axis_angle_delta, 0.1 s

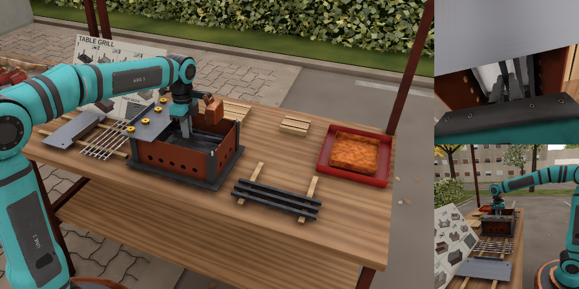R 625 21 100, 2 -7 -100, 96 27 0, 11. Base. Camera -106 -711 796, 62 52 -59, 64 -77 0

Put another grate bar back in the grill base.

position: 0.0 -0.2 -2.1; rotation: 0.97 0.26 0.03 3.8; gripper: 0.0
base: 0.0 0.0 0.0
